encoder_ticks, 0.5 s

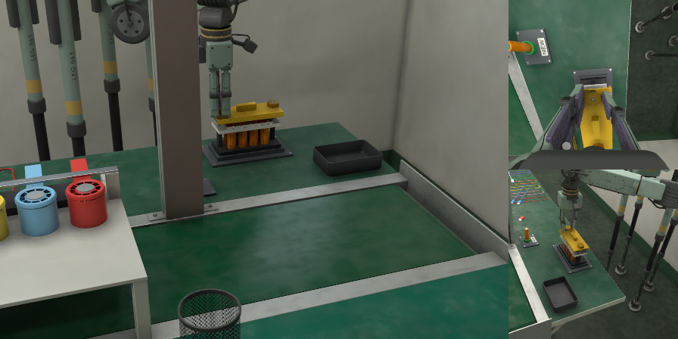R joints -45 109 80 109 69 93 -126, 668 -99 123, 0 0 -100, -86 50 0, 31. Torso joints 547. Camera 1673 -971 633, -64 63 -45, 70 72 1
1535,3284,2957,3285,2836,3107,618,31,547

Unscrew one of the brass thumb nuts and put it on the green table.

1547,3222,2915,3282,2876,3169,1374,31,547
